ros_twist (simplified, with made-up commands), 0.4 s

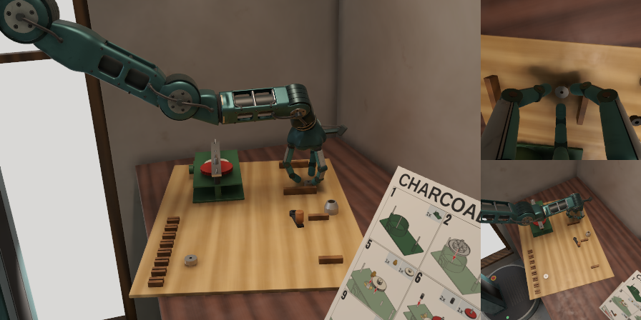R 680 15 38, 6 7 -100, -64 -76 -9, 36, tips 0 -27 152, 23 13 152, -23 13 153. Base. Camera 241 -1107 562, 21 91 -37, 97 -25 -5

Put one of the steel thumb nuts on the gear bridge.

twist: {linear: {x: 0.000, y: -0.001, z: -0.028}, angular: {x: 0.00, y: 0.00, z: 0.00}}
gripper: {position: 0.037}
thumb: {thumb_x: 0.000, thumb_y: 0.000, thumb_z: 0.000}
index: {index_x: 0.000, index_y: 0.000, index_z: 0.000}
middle: {middle_x: 0.000, middle_y: 0.000, middle_z: 0.000}
cmd_vel: {linear: {x: 0.000, y: 0.000}, angular: {z: 0.000}}
